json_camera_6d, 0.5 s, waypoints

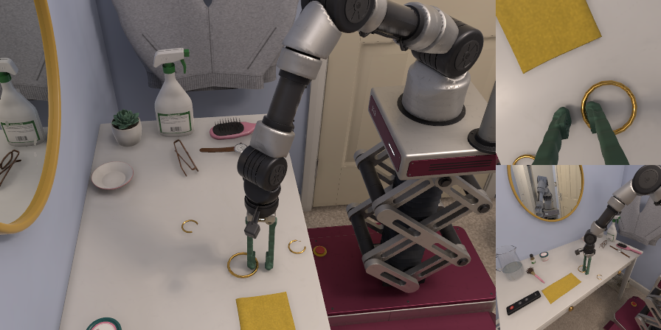R 28 215 1168, 0 81 58, -100 -4 5, 20. Camera 951, -1 -75 -66
{"arm": {"position": [0.028, 0.215, 1.168], "rotation": [-0.061, 0.581, -0.812, -0.998, -0.035, 0.049], "gripper": 0.020}}

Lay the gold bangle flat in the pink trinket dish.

{"arm": {"position": [0.146, 0.227, 1.155], "rotation": [0.100, 0.658, -0.747, -0.995, 0.069, -0.073], "gripper": 0.010}}
